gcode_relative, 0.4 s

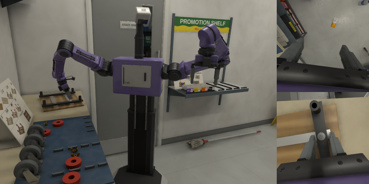R 21 -571 77, -23 25 -94, 74 67 0, 36. L 436 391 358, 0 0 -100, 0 100 0, 94. Base. Camera 1355 276 550, -94 -20 -27, -21 98 2

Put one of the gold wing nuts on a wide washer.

T1 G91 G1 X95.9 Y17.0 Z20.1 A-1.4 B-1.0 C7.9 S49.8
